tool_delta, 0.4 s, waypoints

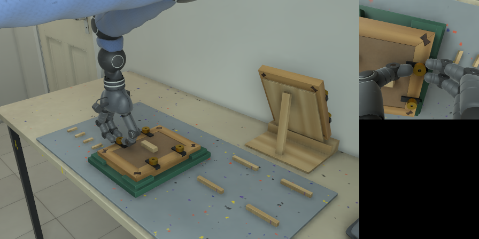R -189 551 972, 0 100 0, -77 0 64, 22, tips 0 -23 159, 15 21 160, -15 22 160. Base. Camera 614, -1 44 90, 100 1 0

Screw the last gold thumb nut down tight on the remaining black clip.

R499500500500500415500t500500500i500500500m500500500 B500500500
